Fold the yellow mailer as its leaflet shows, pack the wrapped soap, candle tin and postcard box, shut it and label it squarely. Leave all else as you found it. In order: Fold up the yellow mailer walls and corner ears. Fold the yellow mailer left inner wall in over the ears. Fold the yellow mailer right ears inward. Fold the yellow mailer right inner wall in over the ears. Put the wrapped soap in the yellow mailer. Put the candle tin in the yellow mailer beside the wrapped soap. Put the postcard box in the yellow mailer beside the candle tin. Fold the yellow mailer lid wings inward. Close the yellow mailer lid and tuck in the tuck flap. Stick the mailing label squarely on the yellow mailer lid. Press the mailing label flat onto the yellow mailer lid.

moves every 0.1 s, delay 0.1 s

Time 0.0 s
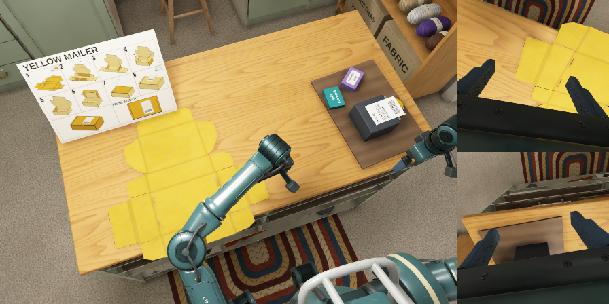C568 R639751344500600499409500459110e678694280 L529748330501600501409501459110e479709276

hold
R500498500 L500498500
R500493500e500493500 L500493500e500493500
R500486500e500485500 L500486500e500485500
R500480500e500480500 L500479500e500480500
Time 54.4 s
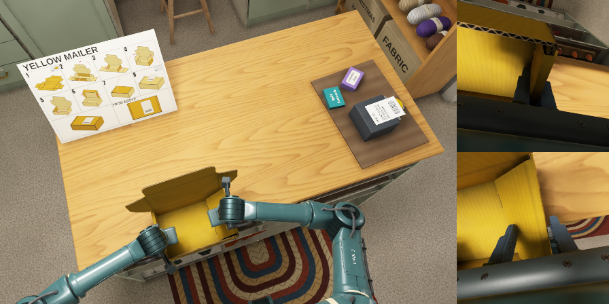C568 R497778309493599516594501533051e576735296 L450783293494598517405499469009e395717239

R503512500500500499500
hold
hold
hold
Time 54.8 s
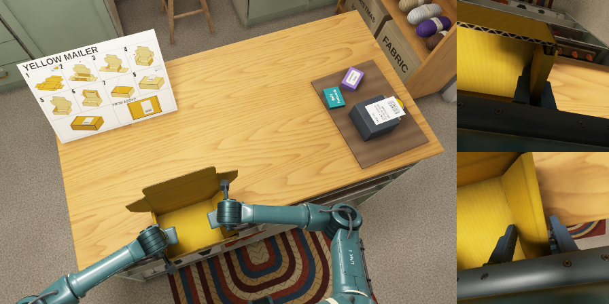C568 R498782309494599516595500533051e577736296 L450783293494598517405499469009e395717239

R502501501500500499460
R505502502500500498460
R506502503501501498460
R506501503501501499462
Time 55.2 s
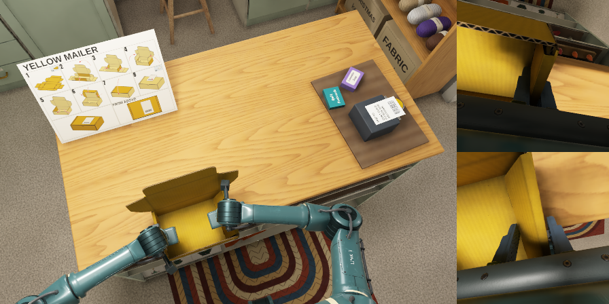C568 R499782309496599516595499532031e577736296 L451783293494598517405499470009e395717239

R506502503501500499500
R508503503501500497500
hold
hold
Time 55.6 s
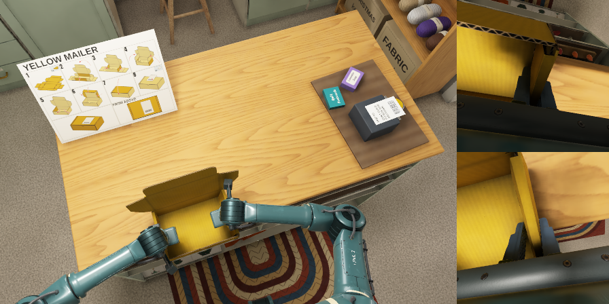C568 R501782310494599516595500532014e580735295 L451783293494598517405499469009e395717239

hold
hold
R501506500501500497497
R501508500
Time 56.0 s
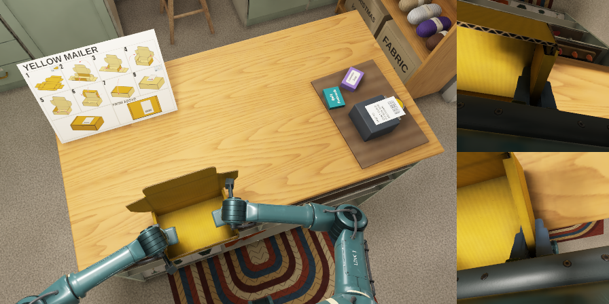C568 R501782310495599516595500532009e580735295 L451783293494598517405499469009e395717239

R501511500
R501513500501501497505
R501514500
R501513500500500497500
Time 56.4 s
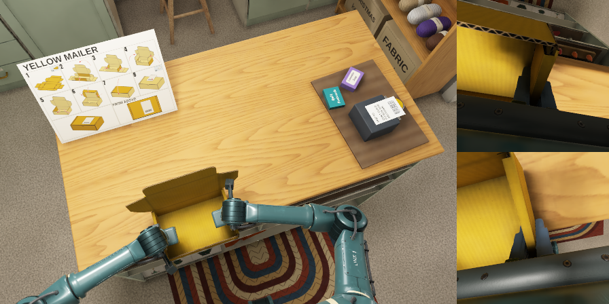C568 R501783310495598517595499532010e580736295 L450783293494598517405499469009e395717239

R501509500
R501505500
hold
hold
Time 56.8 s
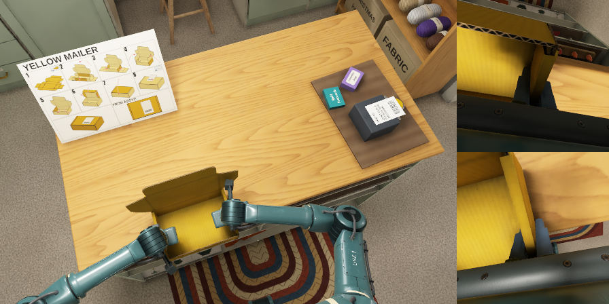C568 R501784310496598517595499532010e579736295 L451783293494598517405499469009e395717239

R500500500500500500500
hold
R500500501
hold
R500500501500500499540
hold
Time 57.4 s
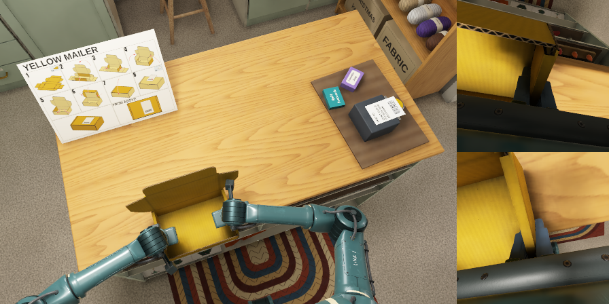C568 R501784310494598517595500532010e580736295 L451783293494598517405499469009e395717239

hold
hold
hold
hold
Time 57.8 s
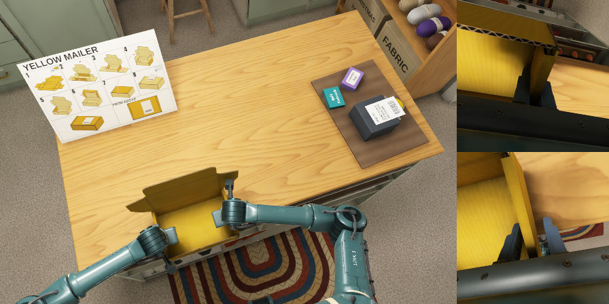C568 R501784310495598517595499532041e580736295 L451783293494598517405499469009e395717239

hold
hold
R500494499500500498500
R501479496
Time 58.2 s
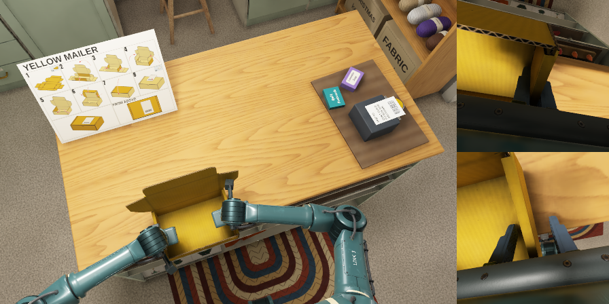C568 R502784310496598517595499532050e579736295 L451783293494598517405499469009e394717239

R502466492
R504460487500501499500e501478511
R511461486e509465514 L501497501
R525464492e524464508 L504488502
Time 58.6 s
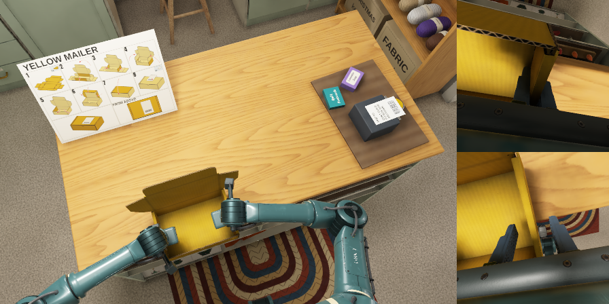C568 R504767305498598518595497532050e580726300 L450783293493598517405499470009e395717239

R537468498e537466500 L512481506
R542468501499501500500e542471493 L525482512
R535474501e535479491 L528488515501500499500
R518487500 L517494509
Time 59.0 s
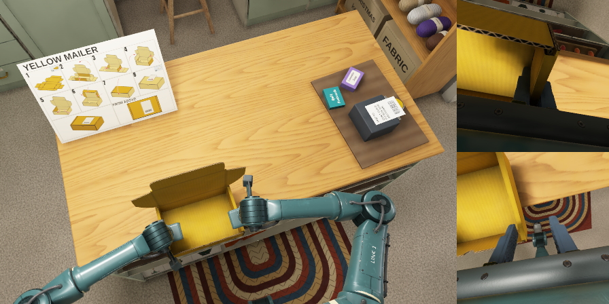C568 R520754305498598517595497531050e596714298 L459776297493598517405498470009e400714247

R505496500
R500500500500500500500 L500500500
hold
hold
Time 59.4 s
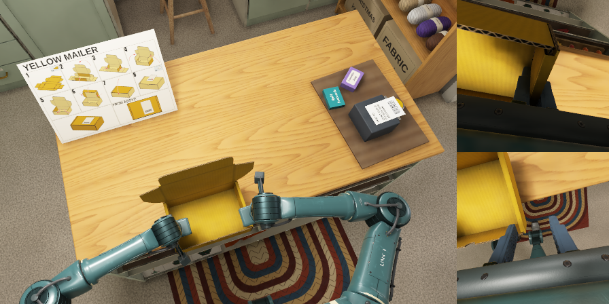C568 R521753305498598517595497531050e597713297 L460775298493598518405499470009e401715247

hold
B500498501
B501494502
B501491503
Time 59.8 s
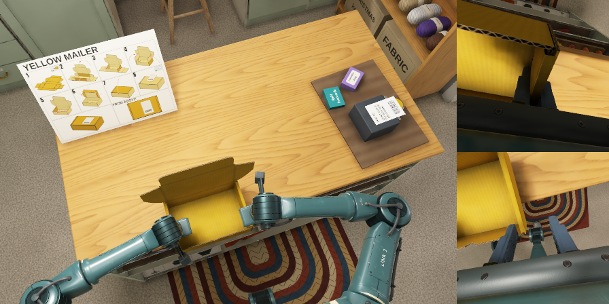C568 R521753306498598517595497531050e598713298 L461776298493598518405499470009e402715247

B501488504
B501485505
B502482506
B502480507
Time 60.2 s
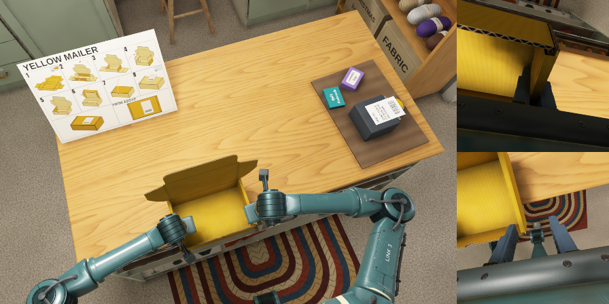C568 R526753309498598517594497533050e602713302 L465775300493598518405499468009e407715248

R500500500 B502477509
B502474510
B503472510
B503470510
